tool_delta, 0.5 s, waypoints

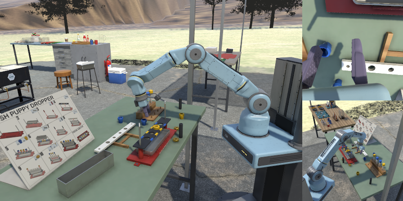R -34 489 1168, 26 96 -5, -18 -1 -98, 49. Camera 596, -1 33 94, 100 2 0

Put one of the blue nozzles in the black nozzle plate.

R458433533509499470500
